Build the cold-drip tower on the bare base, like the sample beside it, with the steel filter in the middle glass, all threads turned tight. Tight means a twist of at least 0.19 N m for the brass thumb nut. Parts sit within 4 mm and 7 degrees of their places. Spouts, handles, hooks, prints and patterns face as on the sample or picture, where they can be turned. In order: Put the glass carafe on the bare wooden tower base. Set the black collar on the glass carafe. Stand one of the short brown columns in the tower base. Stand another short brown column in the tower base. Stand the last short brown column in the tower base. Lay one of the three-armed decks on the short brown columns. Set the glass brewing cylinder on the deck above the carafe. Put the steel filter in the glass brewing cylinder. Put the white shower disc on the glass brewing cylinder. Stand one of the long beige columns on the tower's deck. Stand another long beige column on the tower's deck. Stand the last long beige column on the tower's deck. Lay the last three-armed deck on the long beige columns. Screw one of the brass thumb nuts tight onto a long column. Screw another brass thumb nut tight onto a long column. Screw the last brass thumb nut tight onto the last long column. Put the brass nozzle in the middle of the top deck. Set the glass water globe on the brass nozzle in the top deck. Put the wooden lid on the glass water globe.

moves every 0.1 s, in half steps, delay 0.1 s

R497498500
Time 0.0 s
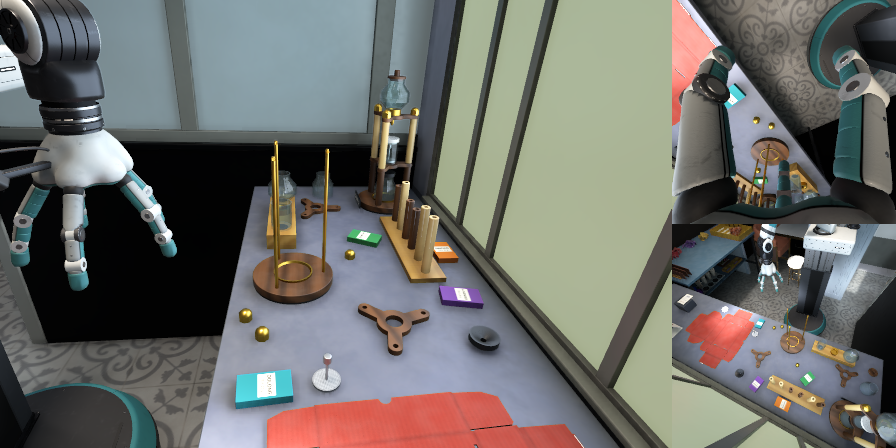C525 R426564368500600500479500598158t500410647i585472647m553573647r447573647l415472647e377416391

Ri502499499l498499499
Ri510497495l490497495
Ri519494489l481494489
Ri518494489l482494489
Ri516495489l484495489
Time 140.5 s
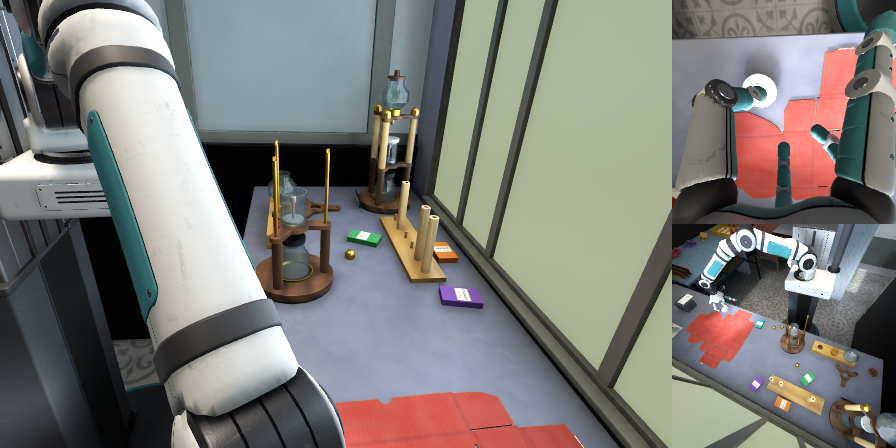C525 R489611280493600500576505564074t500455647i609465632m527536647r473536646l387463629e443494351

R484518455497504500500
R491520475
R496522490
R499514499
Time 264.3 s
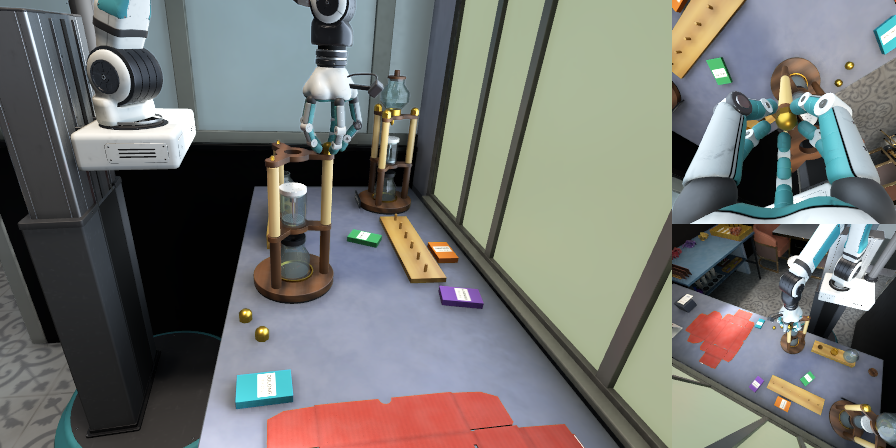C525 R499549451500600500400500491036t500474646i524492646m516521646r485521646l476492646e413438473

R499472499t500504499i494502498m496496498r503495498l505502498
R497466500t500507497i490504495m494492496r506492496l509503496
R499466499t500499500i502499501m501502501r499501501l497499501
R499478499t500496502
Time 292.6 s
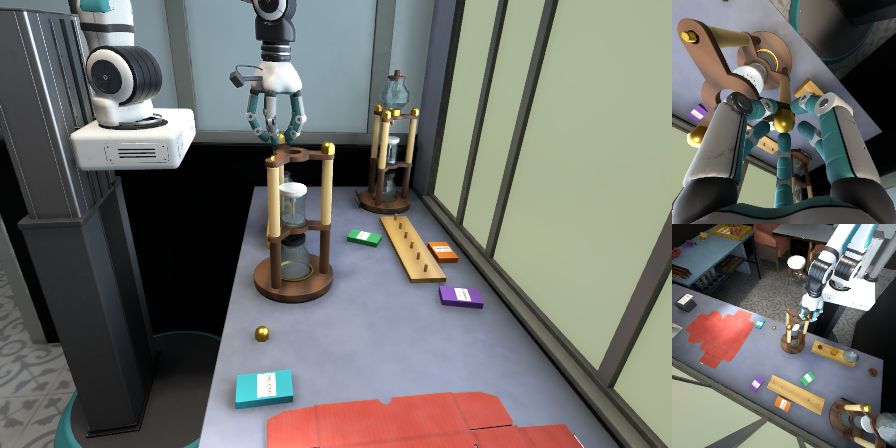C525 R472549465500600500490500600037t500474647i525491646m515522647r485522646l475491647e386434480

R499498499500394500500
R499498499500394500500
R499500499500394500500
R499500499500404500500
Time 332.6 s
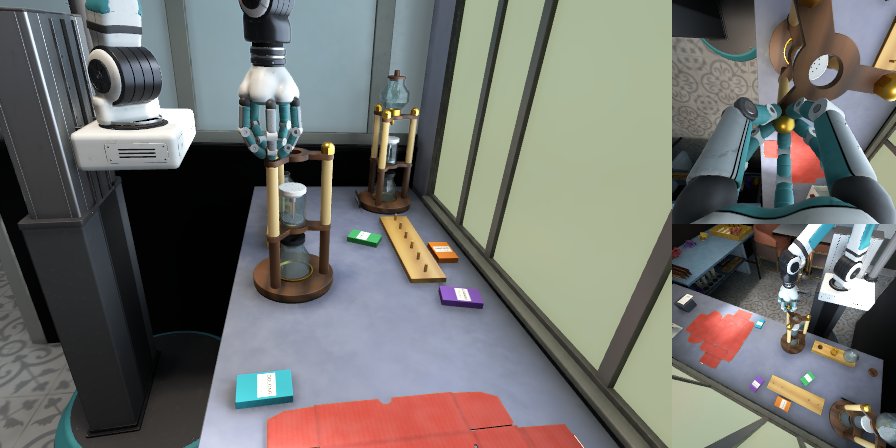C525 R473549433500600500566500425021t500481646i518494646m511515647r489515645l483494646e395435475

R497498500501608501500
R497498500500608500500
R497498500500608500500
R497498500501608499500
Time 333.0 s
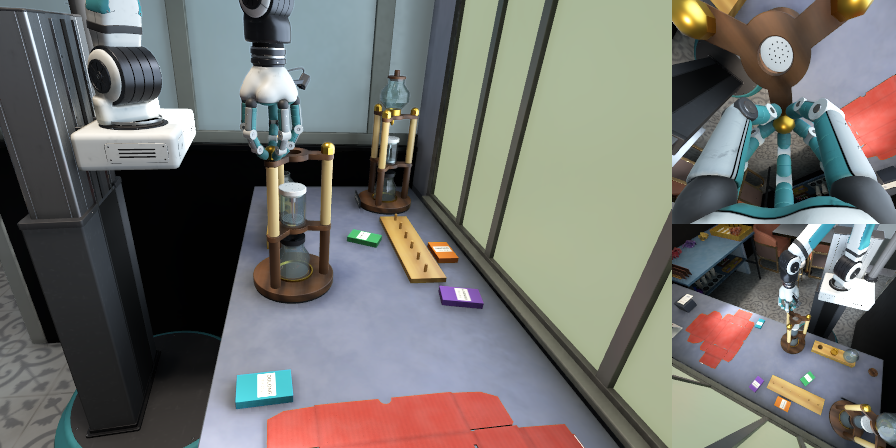C525 R473549434500600500483500401021t500481646i518494646m511514647r489515645l483494646e395435475

R497498500501608499500
R499498501500608500500
R499498501501606501500
R499498501501606501500
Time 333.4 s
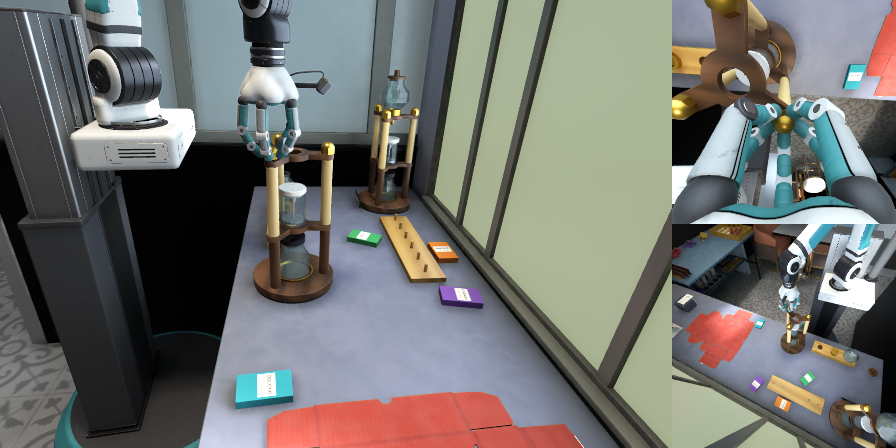C525 R473549434500600500424500435021t500481646i518494646m511515647r489515645l483494646e395435475

R500498500500608500500
R500498500500608500500
R500498500500608500500
R500498500500580500500
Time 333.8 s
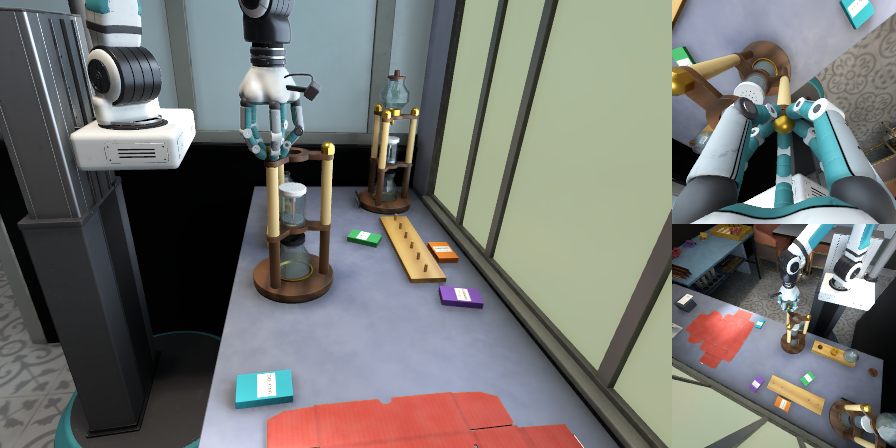C525 R473549433500600501402500518021t500481646i517494646m511515647r489515645l483494647e396435475

R500498500500538500500
hold
hold
R500500500500498500500t500511495i487506493m491487492r505488494l515504492
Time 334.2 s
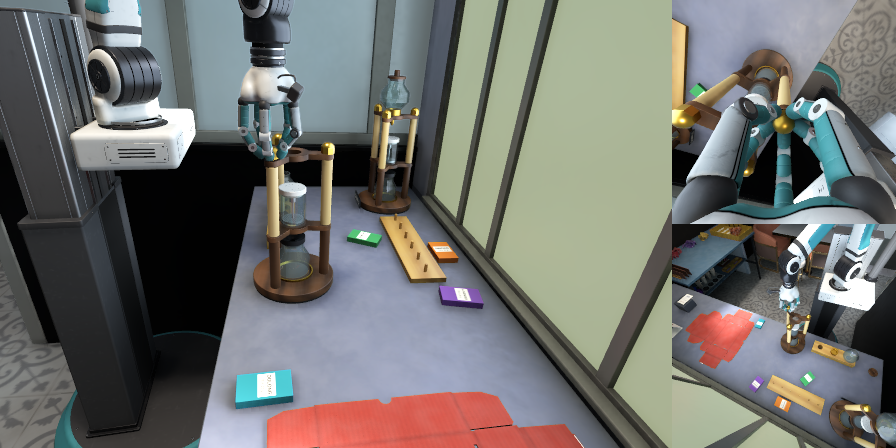C525 R473549433500600501406500534021t500481646i517494646m511515647r489515645l483494647e396435475

R500500500500496500500t500503498i496502498m497496498r502496498l505501498
R500498500500484500500t500499500i501500500m501500500r500501500l499500500
R500500500500466500500
R500500500500436500500t500499500m500500499r500501500
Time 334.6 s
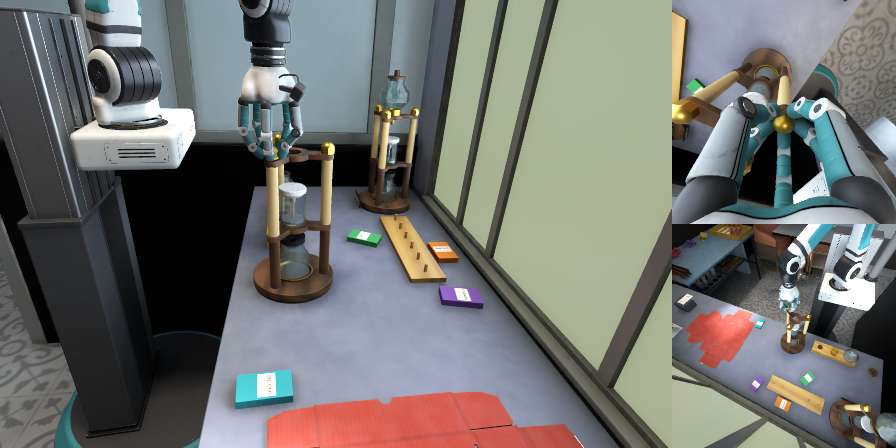C525 R473549433500600501402500522025t500479647i519494647m512516647r488517646l481494647e396435475

R500500500499410499500i500500499m500500499r499500499l500500499
R500500500499398499500t500497499i503499499m502502499r498502499l497499499
R499500501500394500500t500495500i506497500m505505500r496505500l493498500
R500500500501394499500i506498500m505506499r496506501l492498500
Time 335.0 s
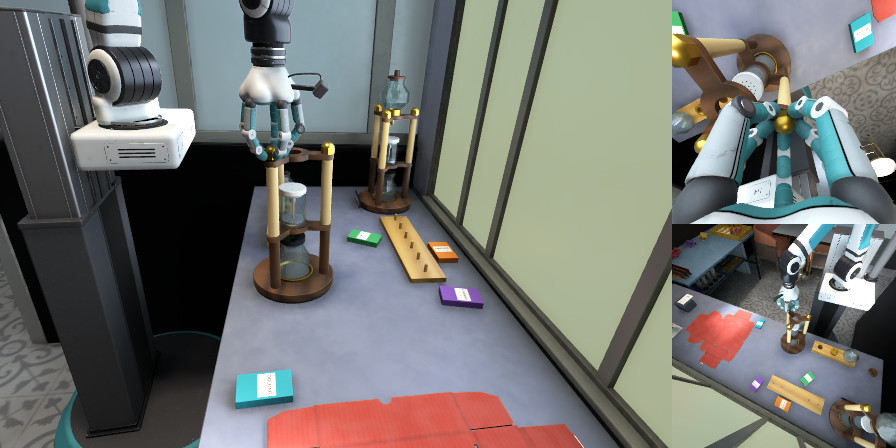C525 R473549434500600500412500453030t500477646i522493646m513519647r486519645l479493646e396435475

R499498499501394499500i503499501m503504500r498504501l496499500
R499498499500394500500m501501500r500501501
R499498499499394499500
R500500500499396499500m499499500
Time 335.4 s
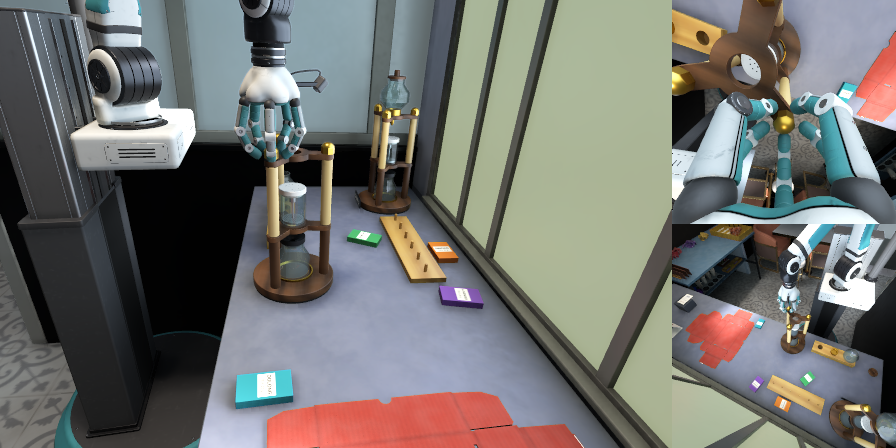C525 R473549434500600500470501404037t500474647i525492647m516522647r484522646l474492646e396435475

R497500500500396500500r500499500
R497500500500394500500
R499498499500394500500
R500498500500394500500
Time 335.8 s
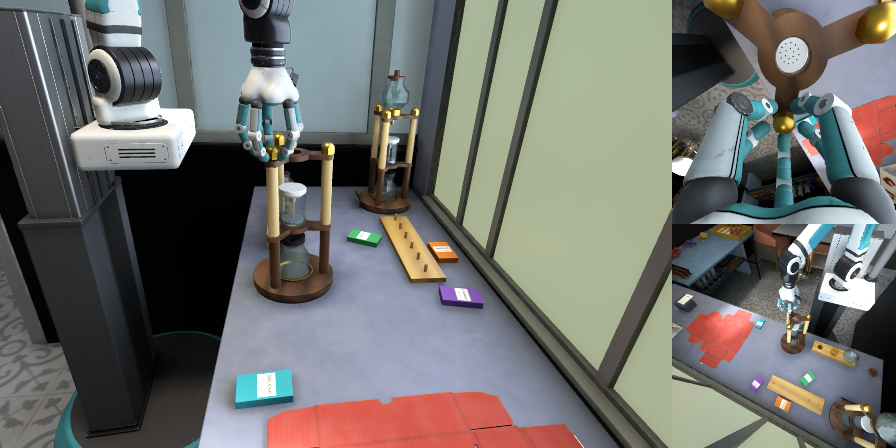C525 R473549434500600500546500411037t500474647i525492647m516521646r484522647l474492646e396435475

R500498500500394500500
R500500500501394499500
R499500499501394499500
R499500499499396499500
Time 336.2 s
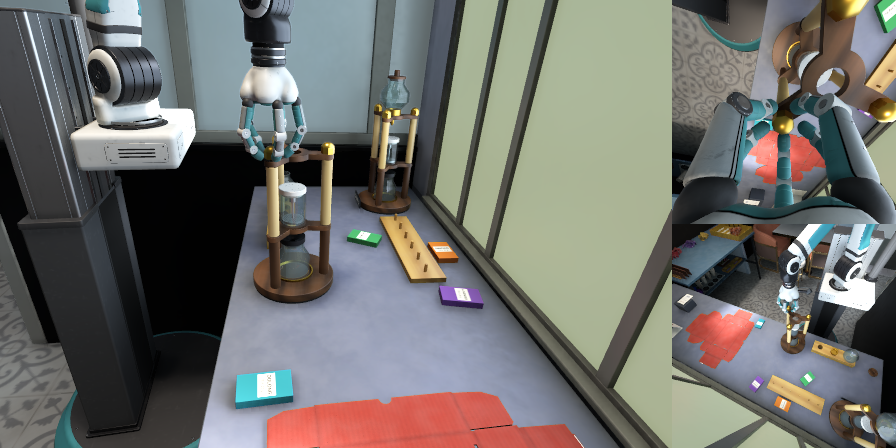C525 R473549434500600501595500469036t500474647i525492647m516521646r484522647l474492646e396435475

R499498499499396499500
R499498501500394500500
R500498500500394500500
R499500499499394499500
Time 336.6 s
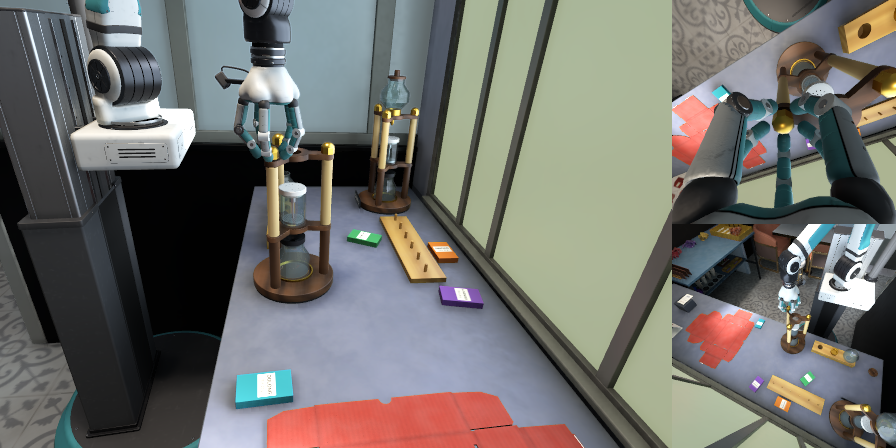C525 R473549434500600501593500535036t500474647i525492647m516521646r484522647l474492646e396435475

R499500499499394499500
R497500500500394500500
R500498500500394500500
R500498500500396500500
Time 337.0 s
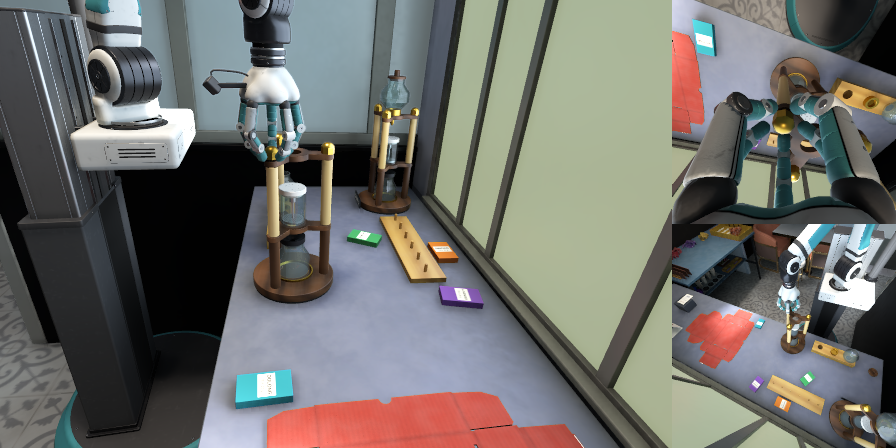C525 R473549434500600501532499595036t500474647i525492647m516521646r484522647l474492646e396435475

R500498500499396499500
R499500499500394497500
R499500499501394499500
R497500500500394500500
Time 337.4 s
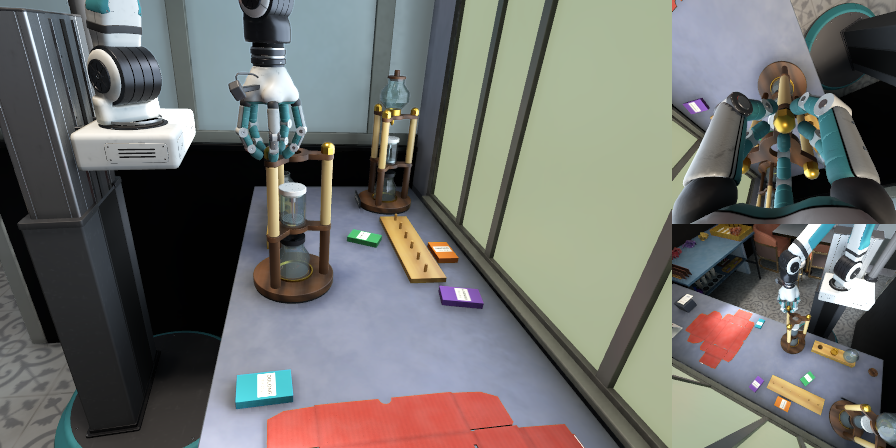C525 R473549434501600501466499594036t500474647i525492647m516521646r484522647l474492646e396435475

R500498500499404499500
R500498500499442499500
R499498499500480500500
hold
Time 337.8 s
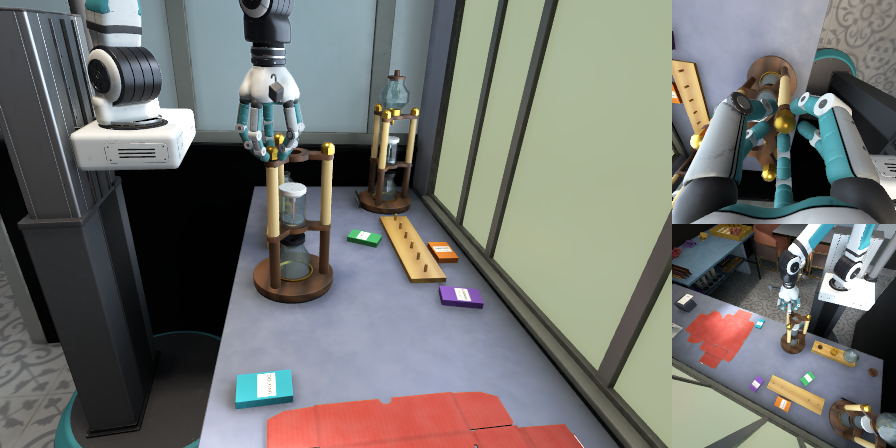C525 R473549434500600501422500562036t500474647i525492647m516521646r484522647l474492646e396435475

hold
R497500500500504500500t500502500i498501500m499499500r501499500l502501500
R497500500500508500500t500505500i495502500m497496500r503496500l504501500
R497500500500516500500t500505500l504501500
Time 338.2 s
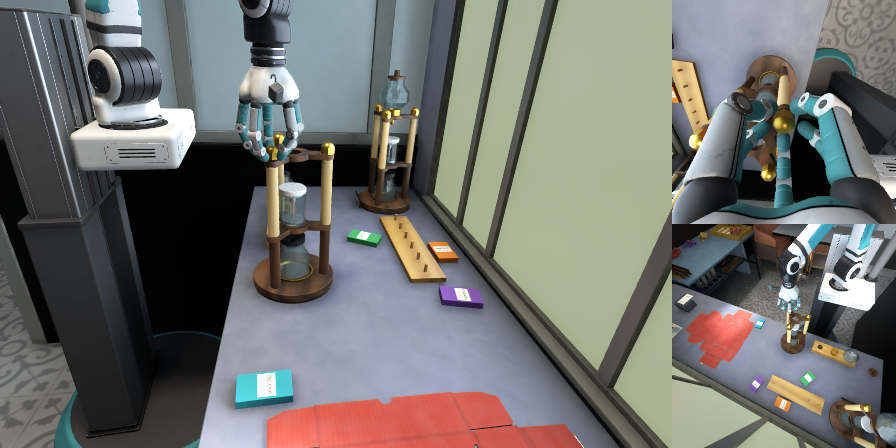C525 R473549434500600501423500564034t500476647i523492647m515520647r485521647l476492646e396435475

R499500499500528500500t500505500i495502500m497496500r503496500l504501500
R500500500500544500500t500505500i495502500m497496500r503496500l504502500
R500500500500562500500t500505500i495502500m497496500r503496500l504502500
R499500501500582500500t500500499i500500499m497496500r503496500l505502500
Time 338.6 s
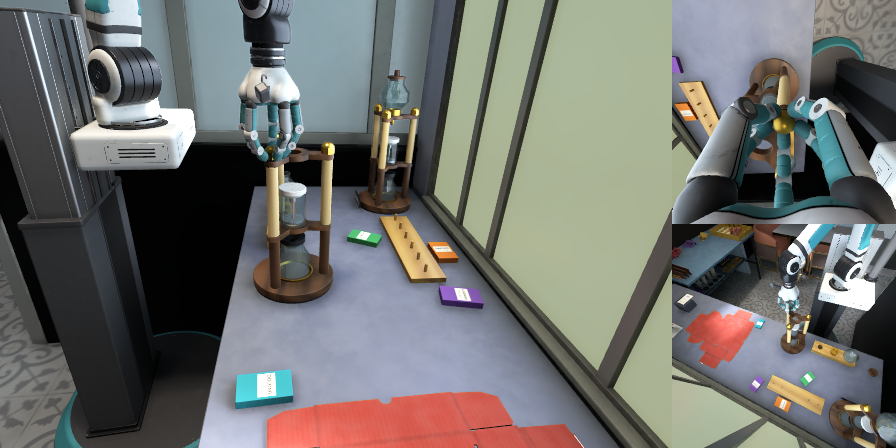C525 R473549433500600501441500581024t500480647i519493647m512517647r488517647l480494647e396435475

R497500500500598500500t500502499i497501499m499499499r501499499l501500500
R499500501501606501500t500508496i490504495m495493495r506492495l508502496
R499500499501608501500t500514493i482507490m490487490r510487490l515505490
R499500499501608501500t500517491i477508486m487483487r513482487l521506487
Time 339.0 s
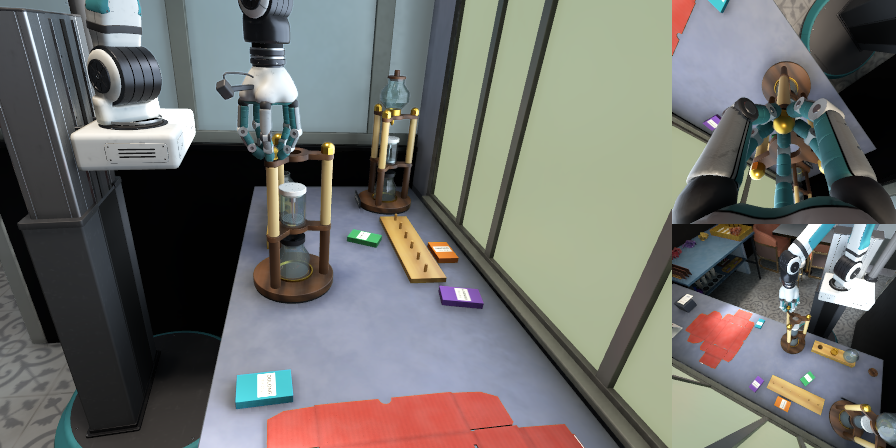C525 R473549433500600501519499598021t500482647i518494647m511515646r489516647l481495646e396435475

R499498501500608500500
R499498501500608500500
R500498500500608500500
R500498500501608501500i479506487l520504488
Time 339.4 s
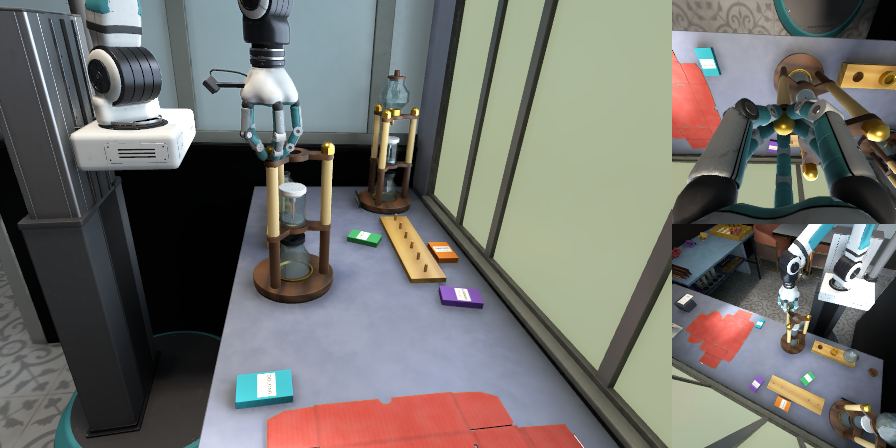C525 R473549434500600500583499555020t500482646i518495647m511515646r489515646l482495646e396435475

R500498500501608501500
R499498499500608500500
R499498499500608500500
R499498499500608500500
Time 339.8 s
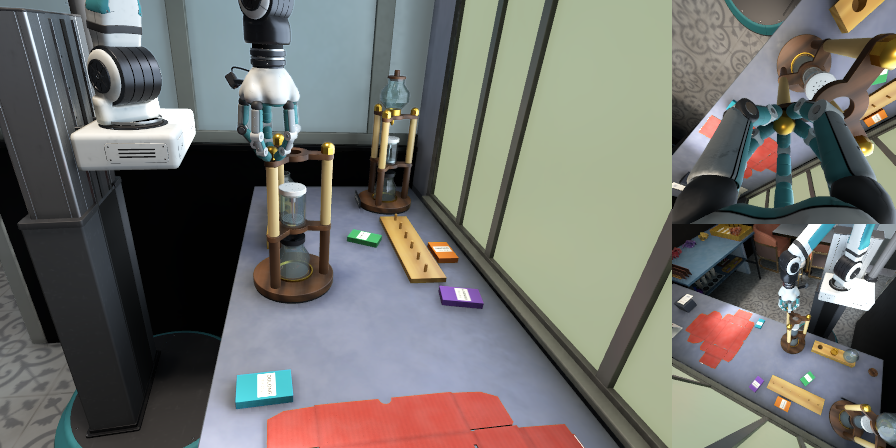C525 R473549434500600500599500489020t500482646i518494647m511515646r489515646l482495646e396435475

R499498499500608500500
R499498499500608500500
R497498500501608501500
R497498500501608501500
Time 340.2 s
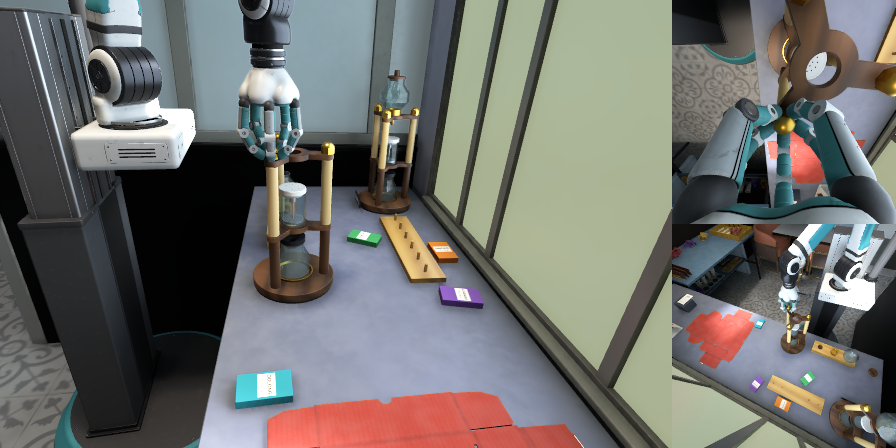C525 R473549434500600500562500421020t500482646i518494647m511515646r489515646l482495646e396435475

R499498499500608500500
R497498500500608500500
R497498500500608500500
R497498500500608500500r514484487l520503488
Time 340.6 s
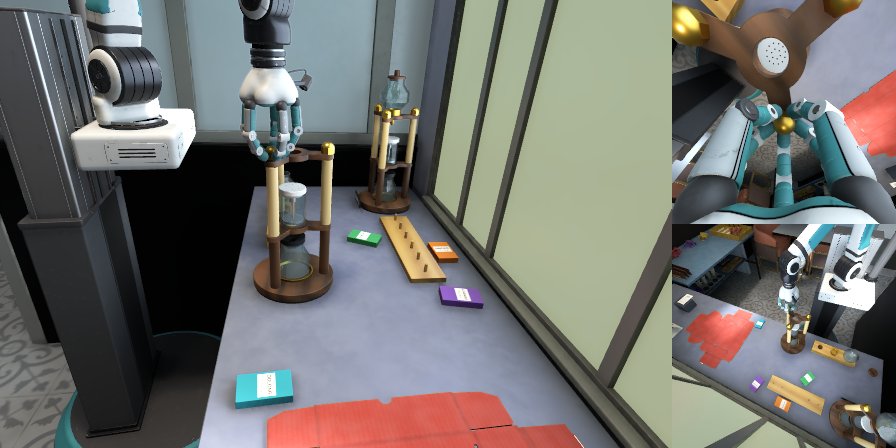C525 R473549434500600501477501403020t500482646i518494647m511515646r489515646l482495646e396435475

R497498500500608500500
R497498500501608501500
R497498500501610501500
R497498500500610500500
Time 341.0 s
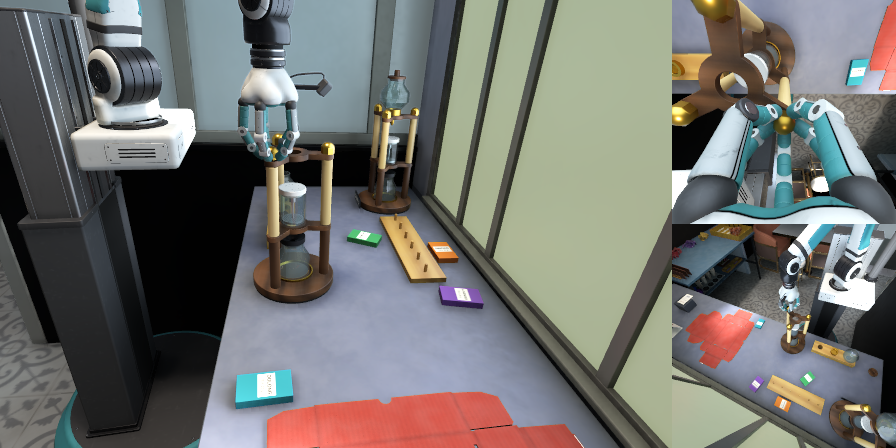C525 R473550433500600501414501449020t500482646i518494647m511514646r489515646l482495646e396435475

R497498500500608500500
R497498500501608501500
R497498500501600501500
R499498501500564500500
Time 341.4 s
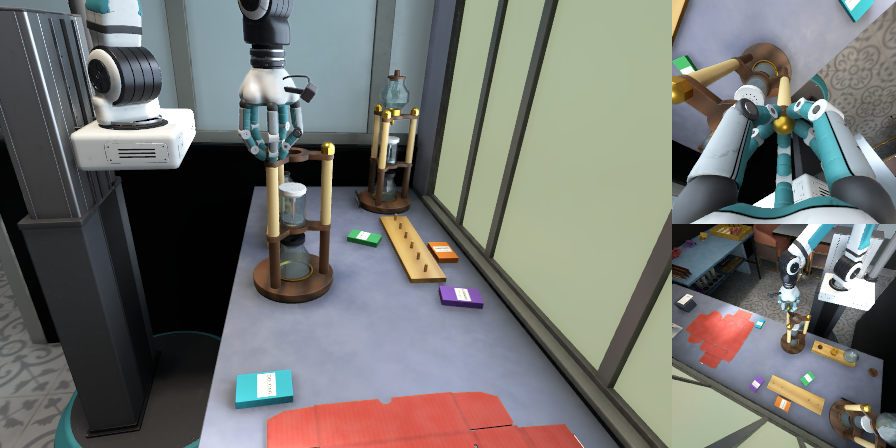C525 R473550433500600501403500523020t500482646i518494647m511514646r489515646l482495646e396435475

R499498501500524500500
Rt500513493i481504489m489487491r511486490l517501491
Rt500515492i479505488m488486490r512484489l519502489
Rt500512494i483504491m490488492r510487492l516502492
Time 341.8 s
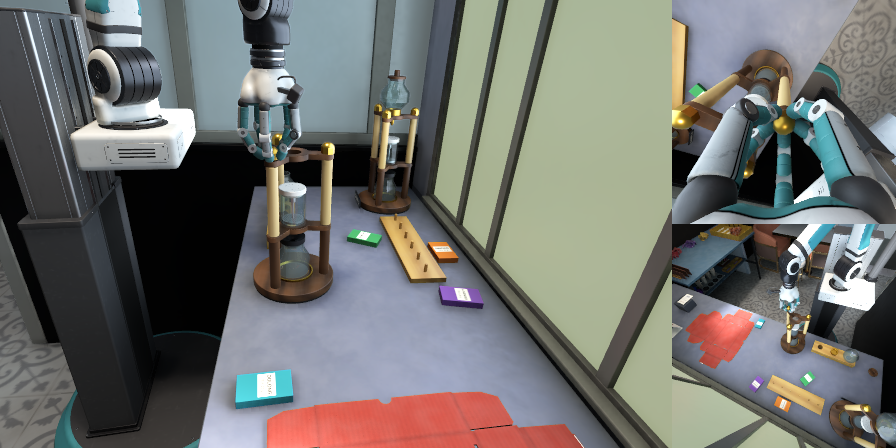C525 R473550433501600501406500534020t500482647i518494647m511514646r489515646l482494646e396435475

Rt500504498i494502497m497496497r504496497l505501497
R497498500500496500500t500499500i500501500m501500500r500501500l500501500
R497498500500484500500i501500500l499500500
R500498500500466500500m500501500r500501500
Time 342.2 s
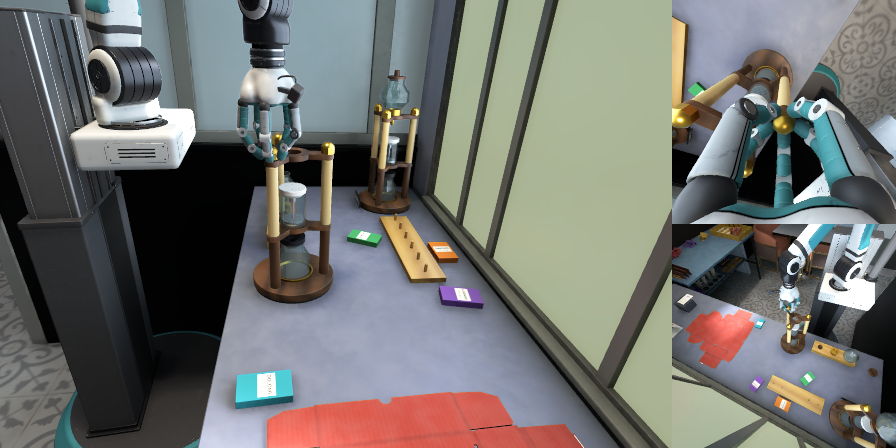C525 R473549434501600500404500529024t500480647i520494647m512516646r488516647l480494646e396435475

R500498500500436500500t500500499i500500499m500501499l499500499
R499498499500410500500t500498499i502499499m502502499r499502499l498499499
R497498500500398500500t500493499i506498499m504505500r496506499l494498500
R499498501500396500500t500492499i506498499r496506499
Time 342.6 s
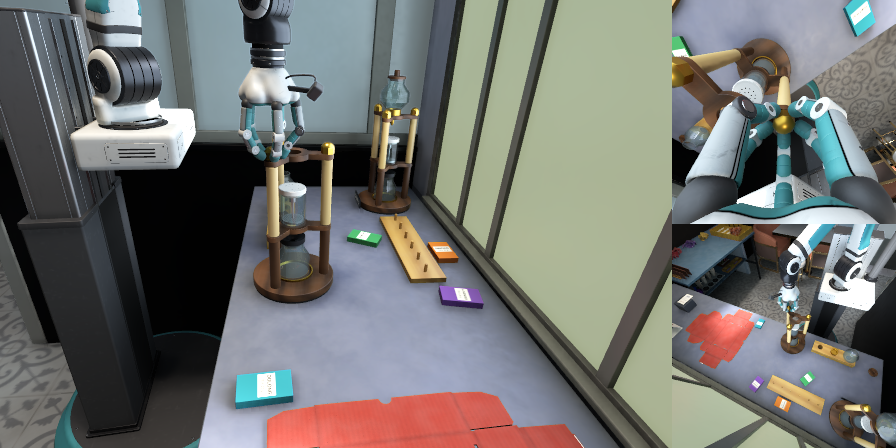C525 R473549434500600500404500471028t500478646i522493646m514518646r487518646l478493646e396435475

R500500500501394499500t500494500i504499500m502504501r497504500
R499500499501394499500t500499501r499501501l499499501
R499498499499394499500
R499498499499394499500
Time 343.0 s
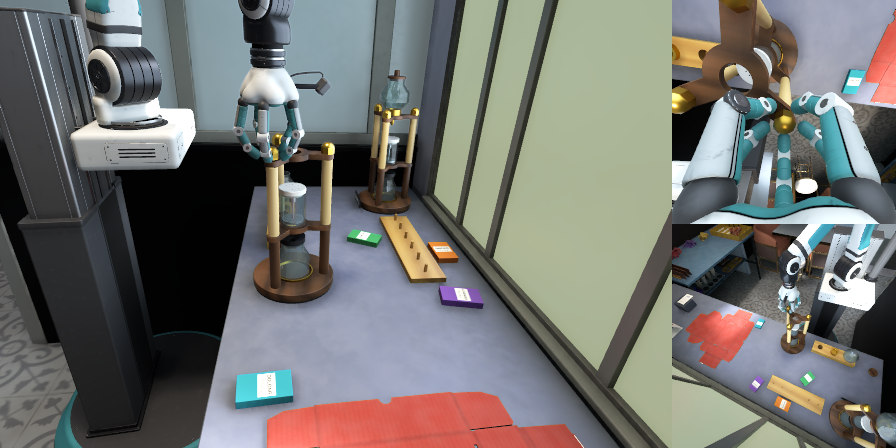C525 R473549434500600500452501412038t500473647i526492646m515521646r484522646l474492647e396435475

R500498500500394500500
R500498500500394500500
R500498500500394500500
R499500499501396499500
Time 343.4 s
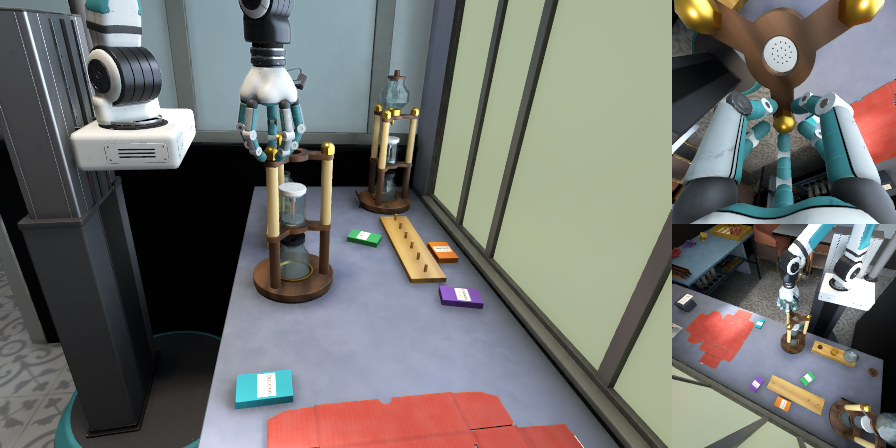C525 R473549434500600500519500402037t500473647i526492646m515521646r484522647l475492647e396435475

R499500499501396499500
R499498499499394499500
R499498499499394499500
R499498501500394500500
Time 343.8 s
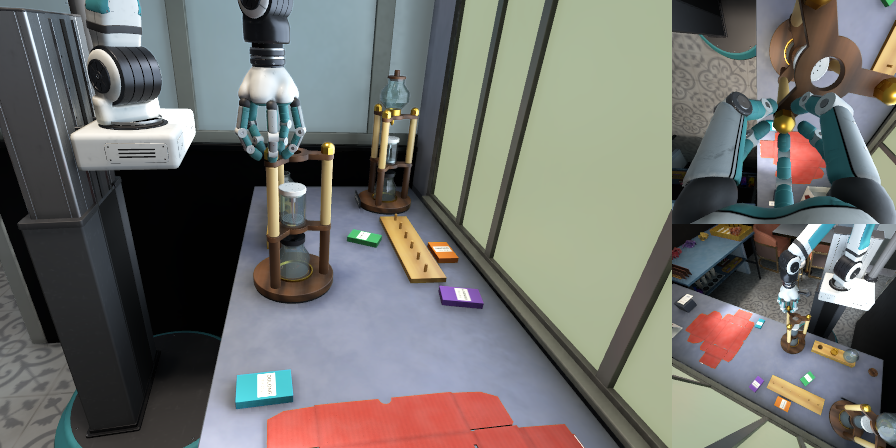C525 R473549433501600501587500451037t500473647i526492646m515521646r484522647l475492647e395435475

R500498500500394500500
R500498500500394500500
R499500499499396499500
R499500499499396499500
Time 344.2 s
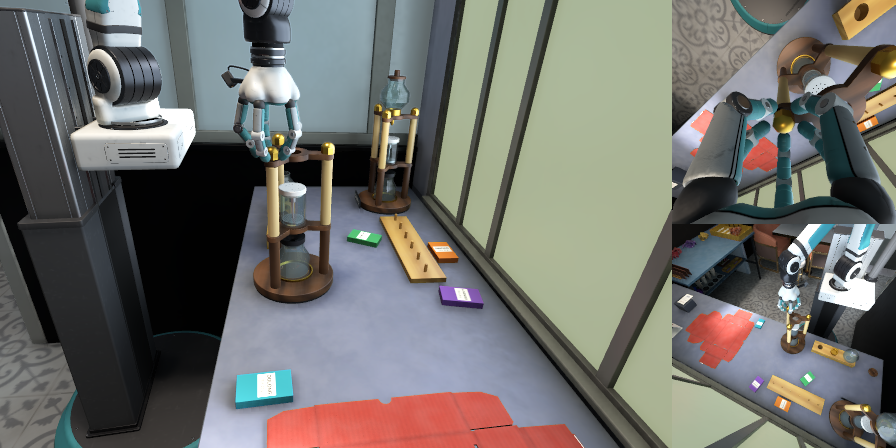C525 R473549434500600501596499526037t500473647i526492646m515521646r484522647l475492647e396435475

R499498499500394500500
R500498500500394500500
R500498500500394500500
R497500500499394499500
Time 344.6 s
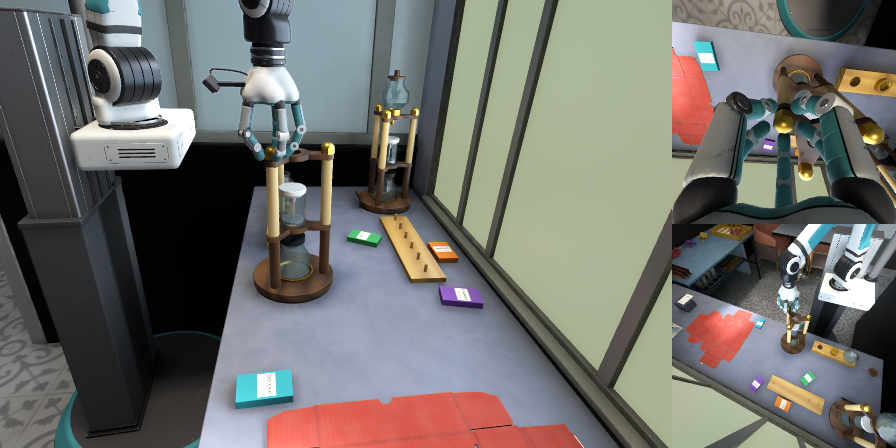C525 R473549434500600501558499581037t500473647i526492646m515521646r484522647l475492647e396435475

R497500500499394499500
R499498499500394500500
R500498500500394500500
R500498500501396499500
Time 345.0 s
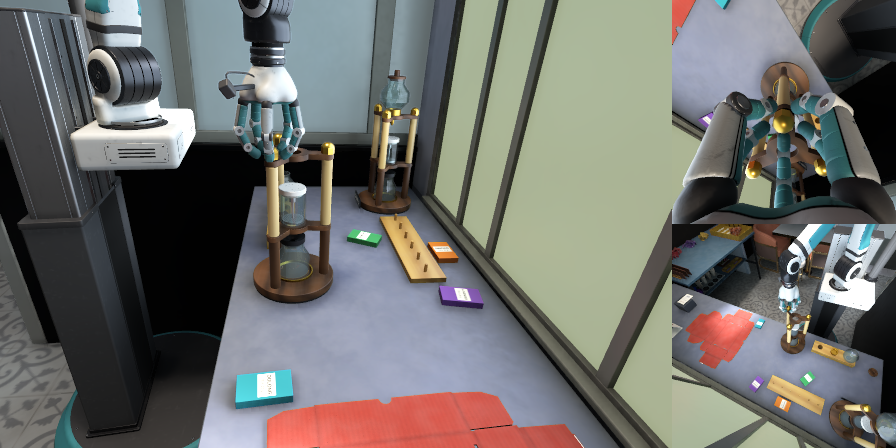C525 R473549433500600500484500599037t500473647i526492646m515521646r484522647l475492647e396435475

R500498500501396499500
R499498499499404499500
R499500499499442499500
R497500500500480500500
